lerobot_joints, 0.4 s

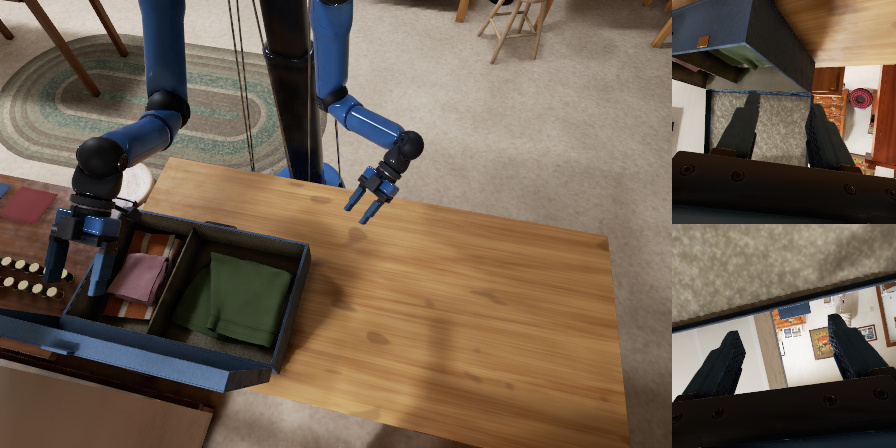R joints -16 47 80 -15 -67 16, 821 -56 512, 89 2 -46, 1 100 5, 83. L joints 55 -10 118 56 -97 -73, 403 358 241, 70 -43 -57, 52 85 0, 47. Torso joints 786. Base. Camera 935 462 1170, -46 -14 -88, -27 96 -1
{"right_j1.pos": -16.0, "right_j2.pos": 47.2, "right_j3.pos": 80.5, "right_j4.pos": -14.5, "right_j5.pos": -66.5, "right_j6.pos": 16.1, "right_grip.pos": 88, "left_j1.pos": 55.0, "left_j2.pos": -9.6, "left_j3.pos": 117.6, "left_j4.pos": 55.6, "left_j5.pos": -97.2, "left_j6.pos": -73.1, "left_grip.pos": 50, "t1.pos": 786.0, "forward.pos": 0.0, "left.pos": 0.0, "turn_left.pos": 0.0}

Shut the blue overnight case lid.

{"right_j1.pos": -15.6, "right_j2.pos": 49.8, "right_j3.pos": 76.0, "right_j4.pos": -12.6, "right_j5.pos": -62.1, "right_j6.pos": 11.3, "right_grip.pos": 88, "left_j1.pos": 55.4, "left_j2.pos": -9.4, "left_j3.pos": 117.4, "left_j4.pos": 54.9, "left_j5.pos": -98.7, "left_j6.pos": -73.9, "left_grip.pos": 50, "t1.pos": 786.0, "forward.pos": 0.0, "left.pos": -0.1, "turn_left.pos": 0.0}
